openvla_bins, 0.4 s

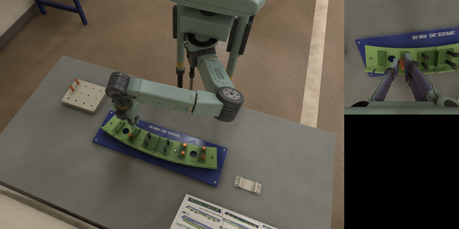R -162 31 968, 3 49 87, 89 39 -25, 13. Base. Camera 1823, -3 -50 -87

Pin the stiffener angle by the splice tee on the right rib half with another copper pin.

130 130 132 128 128 128 18 128 128 128
